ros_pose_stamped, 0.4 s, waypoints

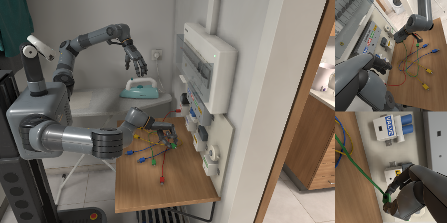R 609 -88 112, 39 -55 -74, 92 33 23, 4, tips 16 31 123, 25 60 125, 6 45 64, -13 42 57. L 450 299 335, 2 7 -100, -60 80 4, 96, tips 17 13 122, 29 -106 123, 6 -107 125, -18 -107 121. Base. Camera 420 -981 815, 15 85 -50, 99 -16 3
right_pose: {position: {x: 0.6095, y: -0.0878, z: 0.1121}, orientation: {x: 0.568, y: 0.739, z: -0.109, w: 0.345}}
right_gripper: {position: 0.0043}
right_thumb: {thumb_x: 0.0158, thumb_y: 0.0314, thumb_z: 0.1234}
right_index: {index_x: 0.0247, index_y: 0.0600, index_z: 0.1252}
right_middle: {middle_x: 0.0056, middle_y: 0.0445, middle_z: 0.0638}
right_ring: {ring_x: -0.0135, ring_y: 0.0421, ring_z: 0.0565}
left_pose: {position: {x: 0.4500, y: 0.2987, z: 0.3346}, orientation: {x: -0.314, y: 0.949, z: 0.027, w: 0.022}}
left_gripper: {position: 0.0960}
left_thumb: {thumb_x: 0.0168, thumb_y: 0.0126, thumb_z: 0.1220}
left_index: {index_x: 0.0291, index_y: -0.1060, index_z: 0.1235}
left_middle: {middle_x: 0.0056, middle_y: -0.1069, middle_z: 0.1246}
left_ring: {ring_x: -0.0180, ring_y: -0.1070, ring_z: 0.1210}
base: {forward: 0.0000, left: 0.0000, turn_left: 0.000}

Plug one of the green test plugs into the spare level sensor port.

right_pose: {position: {x: 0.6227, y: -0.1380, z: 0.1226}, orientation: {x: 0.459, y: 0.809, z: -0.046, w: 0.363}}
right_gripper: {position: 0.0000}
right_thumb: {thumb_x: 0.0205, thumb_y: 0.0567, thumb_z: 0.1143}
right_index: {index_x: 0.0226, index_y: 0.0348, index_z: 0.1141}
right_middle: {middle_x: 0.0056, middle_y: 0.0448, middle_z: 0.0635}
right_ring: {ring_x: -0.0134, ring_y: 0.0432, ring_z: 0.0561}
left_pose: {position: {x: 0.4499, y: 0.2984, z: 0.3348}, orientation: {x: -0.314, y: 0.949, z: 0.028, w: 0.022}}
